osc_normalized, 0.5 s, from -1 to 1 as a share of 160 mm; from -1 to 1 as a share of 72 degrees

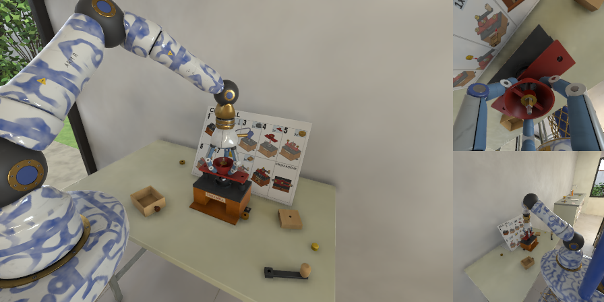R 519 -130 149, -4 -2 -100, -94 -32 5, 42, tips 0 -29 145, 26 13 145, -25 14 145. Base. Camera 7 -428 530, 77 43 -47, 50 -86 3

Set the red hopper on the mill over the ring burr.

[0.002, 0.002, -0.066, 0.000, 0.000, 0.000, 0.62, 0.000, 0.000, 0.000, 0.000, 0.000, 0.000, 0.000, 0.000, 0.000, 0.000, 0.000, 0.000]
